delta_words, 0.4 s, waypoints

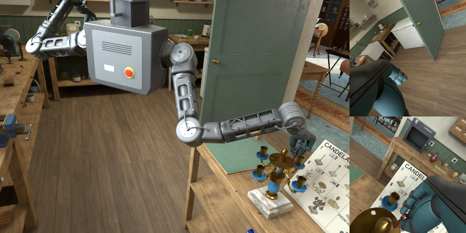R 517 566 846, 3 100 4, 92 -5 38, 7, tips 15 35 124, 24 57 126, 6 57 125, -10 42 59. L -498 290 1666, 0 100 0, -43 0 -90, 96, tips 15 12 123, 21 -106 124, 4 -106 125, -13 -107 122. Base. Camera 861, 3 46 89, 100 -6 0

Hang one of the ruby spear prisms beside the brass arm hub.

R down 29 close 7t501506498i499495499m500498499r500500500 L right 0 B500500500
